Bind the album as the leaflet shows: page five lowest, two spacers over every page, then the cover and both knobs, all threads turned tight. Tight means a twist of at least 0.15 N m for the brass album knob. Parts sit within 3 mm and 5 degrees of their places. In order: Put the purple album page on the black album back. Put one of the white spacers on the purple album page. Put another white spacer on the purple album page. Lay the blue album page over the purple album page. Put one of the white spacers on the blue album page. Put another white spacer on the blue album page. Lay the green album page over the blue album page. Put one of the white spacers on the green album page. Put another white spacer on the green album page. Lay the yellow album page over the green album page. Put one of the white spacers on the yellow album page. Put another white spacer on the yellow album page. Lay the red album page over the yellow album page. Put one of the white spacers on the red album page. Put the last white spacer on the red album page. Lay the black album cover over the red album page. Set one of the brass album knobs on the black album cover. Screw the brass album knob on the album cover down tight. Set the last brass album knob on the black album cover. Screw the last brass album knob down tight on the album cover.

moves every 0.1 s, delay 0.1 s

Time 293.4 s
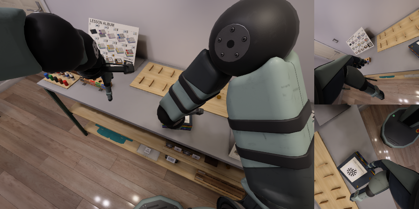C551 R522625340517536592501593463071t512498604i520580605m505584605r491534556e530519289 L462577329500600500522500402080t513510603i518411604m503411605r489410602e430509251

R500485499t500511500i500490500m500489500
Rt500505500i500495500m500489500
Rt500505500i500495500m500493500
Rt500504500i500496500m500495500
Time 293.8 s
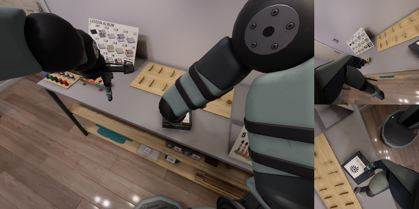C551 R522619340517536592501593463049t512509605i520570605m505571605r491534556e532517287 L462577330500600500522500402080t513510603i518411604m503411605r489410602e430509251

Rt500502500i500499500m500499500r500500499
Rt500499500i500499500 B501502500
Rt501500500m500499500 B508509500
Rt500506500i500497500m500497500 B516519500
